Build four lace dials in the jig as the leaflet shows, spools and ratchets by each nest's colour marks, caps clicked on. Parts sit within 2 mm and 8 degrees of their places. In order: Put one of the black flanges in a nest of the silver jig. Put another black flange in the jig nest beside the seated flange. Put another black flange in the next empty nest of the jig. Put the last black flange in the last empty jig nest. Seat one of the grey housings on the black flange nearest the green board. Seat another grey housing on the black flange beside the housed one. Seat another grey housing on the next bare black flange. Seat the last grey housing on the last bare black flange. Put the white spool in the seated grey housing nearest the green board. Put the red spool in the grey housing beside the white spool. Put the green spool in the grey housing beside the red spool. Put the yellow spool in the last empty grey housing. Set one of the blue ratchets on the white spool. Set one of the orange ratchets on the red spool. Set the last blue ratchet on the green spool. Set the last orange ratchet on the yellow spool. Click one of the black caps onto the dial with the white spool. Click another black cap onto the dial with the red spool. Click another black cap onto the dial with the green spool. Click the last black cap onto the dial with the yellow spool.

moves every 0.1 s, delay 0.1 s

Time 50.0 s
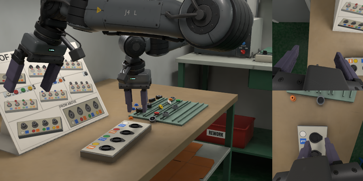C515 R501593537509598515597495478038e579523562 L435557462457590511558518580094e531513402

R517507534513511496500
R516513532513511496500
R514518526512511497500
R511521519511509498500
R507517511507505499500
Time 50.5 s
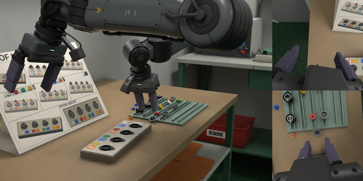C515 R510598555520591536590497456038e575520575 L436557462457590511558518580094e531513402

R503511506
R502506503
R501503501500500500500
hold
hold
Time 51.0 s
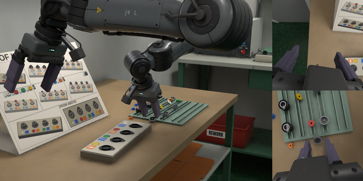C515 R512604559523588541588499452038e573520575 L436557462457590511558518580094e531513402

hold
R501504501
R501509503
R502510503
R502508503
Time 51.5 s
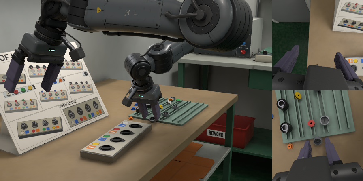C515 R513606560523588541588499452038e573520575 L436557462457590511558518580094e531513402

R502506503
R501504502
hold
hold
hold
hold
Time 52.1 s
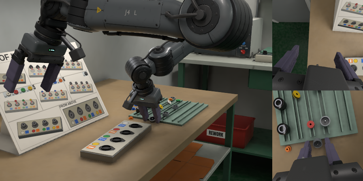C515 R513609561523589540588499452038e573520574 L436557462457590511558518580094e531513402

R500500500500500500463
hold
hold
hold
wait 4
R499494497
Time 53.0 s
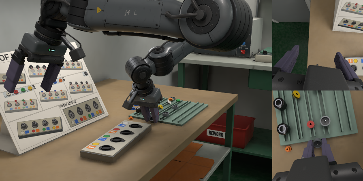C515 R513609561523589540588499452023e573520574 L436557462457590511558518580094e531513402

R496486494499499500500
R493479489492490499500
R490474483485480498500
R488474477482475499500
R484477473482473500500
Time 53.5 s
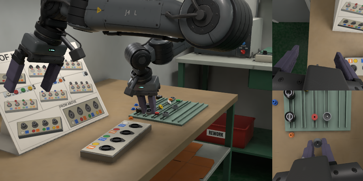C515 R510598554517594530596492472023e578520573 L436557462458590511558518580094e531513402

R481486469483472502500
R479496467484472503500
R481507469485473504500
R485516475487476505500e499503471
R492516485492485504500e498502486
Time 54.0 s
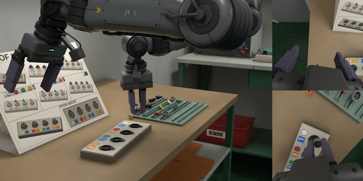C515 R499596537503600505596495527023e584523555 L435557462457590510558518580094e531513402

R497511496496494502500e498501497
R500507500e499500500
R500504500e500500501
Re500500501
hold
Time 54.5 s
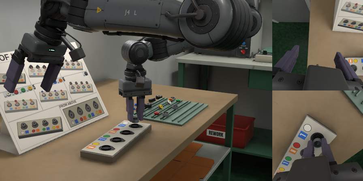C515 R498601535501600499593500536023e583523552 L436557462457590510558518580094e531513402

hold
hold
R500504500
R499507501
R499507501
R500505500
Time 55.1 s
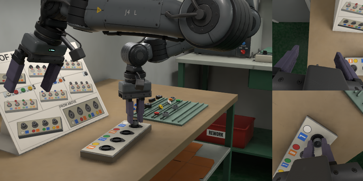C515 R498603535501600499593500536023e582523552 L436557462457590510558518580094e531513402

R500504500
R500504500
hold
hold
hold
R500500500500500500513
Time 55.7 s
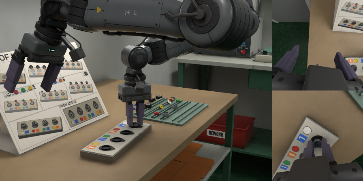C515 R498604535501600499593500536023e582523553 L436557462457590511558518580094e531513402

hold
hold
hold
hold
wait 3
R500493500
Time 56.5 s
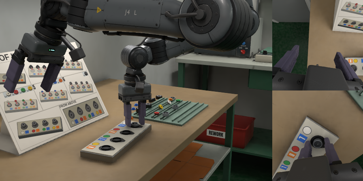C515 R498604535501600499593500536036e582523553 L436557462457590511558518580094e531513402

R502486502500499500500
R509483510500492500500
R516483520500486500500
R523489527501483500500
R526496529501482500500
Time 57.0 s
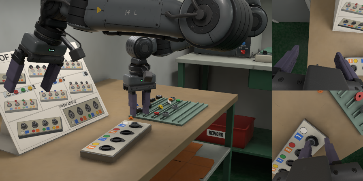C515 R503597541500600499587500549036e588522551 L436557462458590511558518580094e531513402

R526500531500481500500
R526501531500481500500
R526500531500482500500
R526500531500482500500
R524504528500483500500
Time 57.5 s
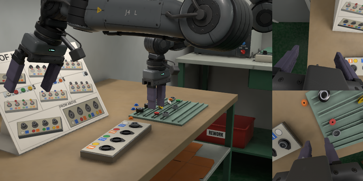C515 R517596559500600500564500577036e599518550 L436557462458590511558518580094e532513402

R521507525500485499500
R514508516500491499500
R506508507500497500500
R502507502
R500503501501500500500
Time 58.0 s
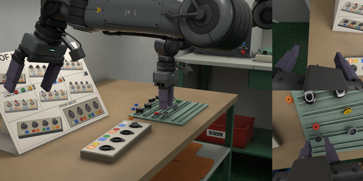C515 R525600568500600500548500587036e604515555 L436557462457590510558518580094e531513402

hold
R500500500
hold
hold
R500505500e499500507
R500510501e499499512
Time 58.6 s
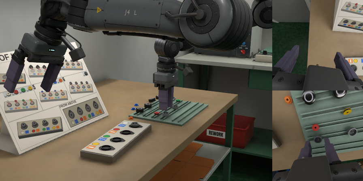C515 R525601568500600500548500587036e604515557 L436557462457590510558518580094e531513402

R500511501
R500510500
R500507500
R500504500
hold
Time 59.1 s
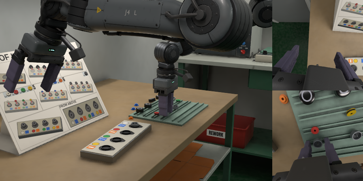C515 R525606569500600501548499587036e603514562 L435557462457590511558518580094e531513402

hold
hold
R500500500500500500464
hold
hold
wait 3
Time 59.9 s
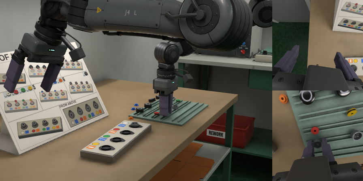C515 R525606569500600500548499588023e603514562 L436557462457590511558518580094e531513402

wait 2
R500493500
R499486499
R494480491
R488478483
R480485472
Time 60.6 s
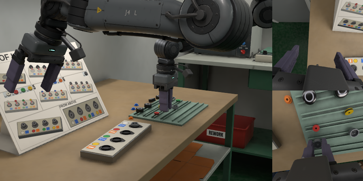C515 R524600567500600500548500588023e604515558 L436557462458590511558518580094e531513402

R473494462
R469498459
R469500459
R469500458499500500500
R470500458
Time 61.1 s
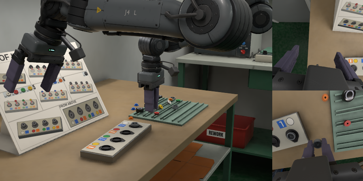C515 R510596547501600501549499587023e594520555 L436557462457590510558518580094e531513402

R470500458
R471500460
R475503466
R481506473
R489508484
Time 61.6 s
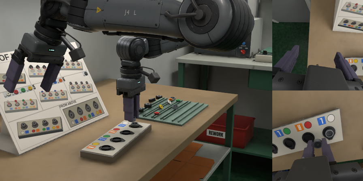C515 R494597525501600500548499587023e576524553 L435557462457590510558518580094e531513402

R496508494
R499506499
R500503499
R500501499
hold
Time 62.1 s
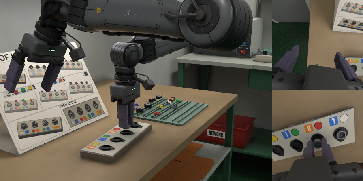C515 R491600520501600500548500587023e571525553 L436557462457590511558518580094e531513402

hold
R500504500e495500504
R500508500
R499507501
R500506499
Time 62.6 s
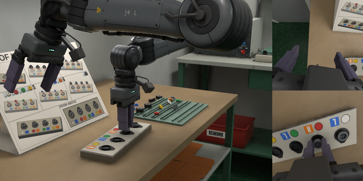C515 R491603520500600500548500587023e569525555 L435557462457590511558518580094e531513402

R500505499
R500503501
hold
R500501500
hold
hold
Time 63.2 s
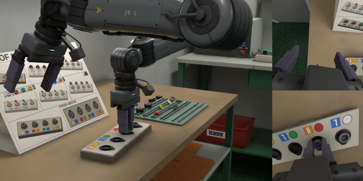C515 R491604520500600500548500588023e569525556 L436557462457590511558518580094e531513402

R500501500500500500513
hold
hold
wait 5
R500493500
R501486502
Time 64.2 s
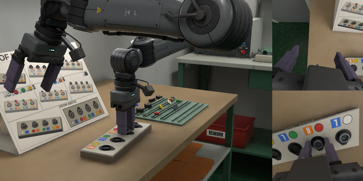C515 R491605520500600500548500588036e568525556 L436557462457590511558518580094e531513402

R507482510
R514482520
R521489531
R526496540
R528499543
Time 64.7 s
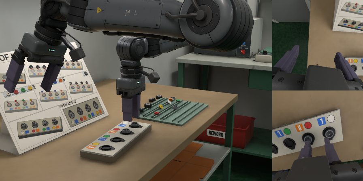C515 R497596529500600500548500588036e579524554 L436557462458590511558518580094e532513402

R529501543
R528501543
R528500543e522492498
R528500543e519493498
R528500543
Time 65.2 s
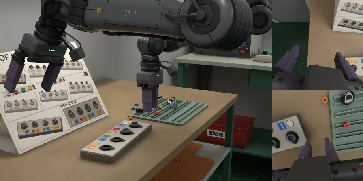C515 R512596553500600499548500588036e595520552 L436557462458590511558518580094e532513402

R528500542
R528500543
R528501543
R527501541e508496511
R523503536e509495518
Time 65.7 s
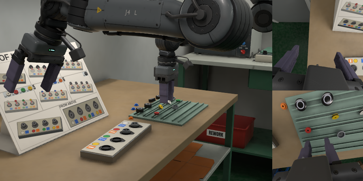C515 R528596578500600500548500588036e601517550 L436557462457590511558518580094e532513402

R518506529e508495515
R510508516e506496509
R505508506e505497506
R501506501e504498503
R500503500e502499501
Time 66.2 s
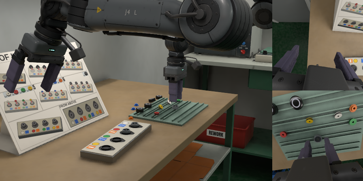C515 R536600590500600500548500588036e604515557 L436557462457590511558518580094e531513402

R500501500e501500500
hold
hold
hold
R499505500
R500510500
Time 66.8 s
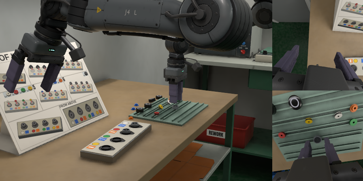C515 R536600590500600500548500588036e605515557 L436557462457590511558518580094e531513402

R500511500
R500510500
R500507500
R500504500
hold
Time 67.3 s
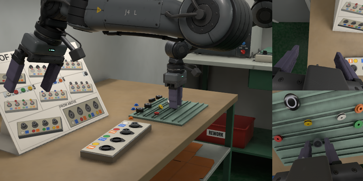C515 R536606591501600500548500587036e605514559 L435557462457590510558518580094e531513402

hold
hold
R500500500500500500464
hold
hold
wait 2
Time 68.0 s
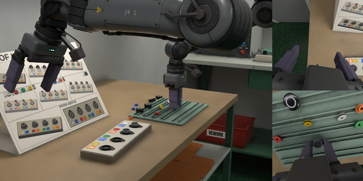C515 R536606590501600500548500588025e605514559 L436557462457590511558518580094e531513402

hold
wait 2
R500493500
R499485498
R495480490
R487478480500500500500
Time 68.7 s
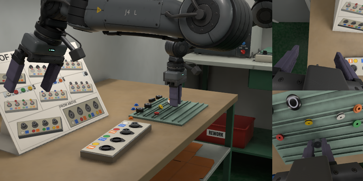C515 R536603590500600500548500588023e605514558 L436557462457590511558518580094e531513402

R479486467
R474495458
R472499455
R471500455
R472500455
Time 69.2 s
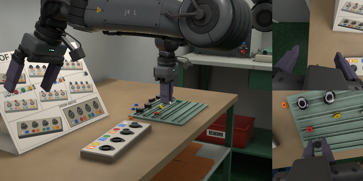C515 R524596571501600500548500588023e601517550 L436557462457590510558518580094e531513402

R472500454
R472500454
R472500454
R471500454
R471499454
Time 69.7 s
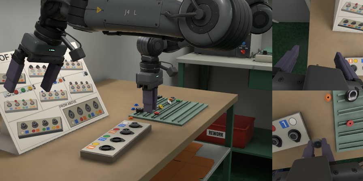C515 R509596545501600500548499587023e593520554 L436557462457590510558518580094e531513402

R471499454
R472500454
R472500455499500500500
R473500456
R476503461
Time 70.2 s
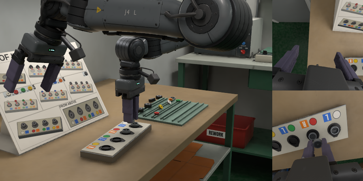C515 R493596520501600500548500588023e574525552 L435557462457590510558518580094e531513402

R481506469
R489508482
R496508493e488500500
R499506498
R499503500
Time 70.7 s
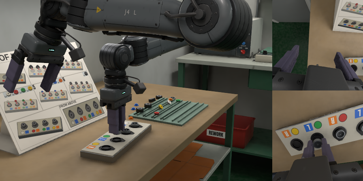C515 R485600505501600500548500588023e561525548 L436557462457590510558518580094e531513402

hold
hold
hold
R500504500
R501508499
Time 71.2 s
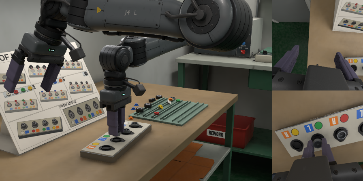C515 R485601505501600499548500588023e560525548 L436557462457590511558518580094e531513402

R500508499
R500506500
R500504501
R500503501
R500502500
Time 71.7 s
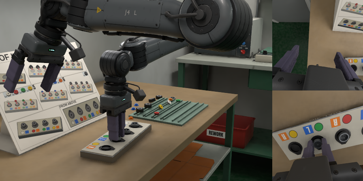C515 R485604505501600499548500588023e559525549 L436557462457590510558518580094e531513402

hold
hold
hold
R500501500500500500513
hold
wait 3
